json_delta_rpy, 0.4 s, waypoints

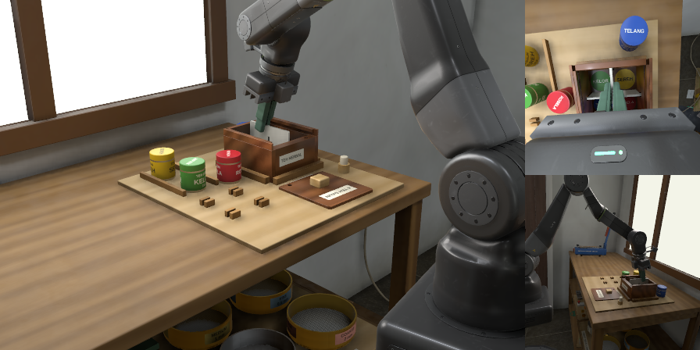R 610 -209 95, 30 -6 -95, -18 -98 0, 3. Base. Camera -143 815 474, 55 -75 -36, -81 -59 -1

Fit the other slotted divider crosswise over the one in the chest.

{"arm": {"position": {"x": -0.1, "y": 0.8, "z": -6.9}, "grip": 0.00}, "base": {"forward": -0.1, "left": 0.2, "turn_left": 0.0}}
